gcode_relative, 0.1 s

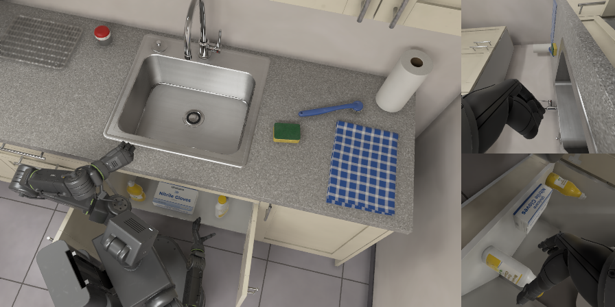R 374 98 311, 92 25 -29, -27 96 -3, 81, tips 12 -11 103, 18 88 105, 4 90 106, -10 91 102, -23 86 87. L 213 281 1022, 51 66 -55, -86 36 -37, 0, tips 18 -37 68, 15 -40 104, 5 -37 62, -9 -34 55, -19 -33 50. Camera 167 -354 2165, 25 35 -90, 85 -53 3

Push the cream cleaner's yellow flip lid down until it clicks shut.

M2
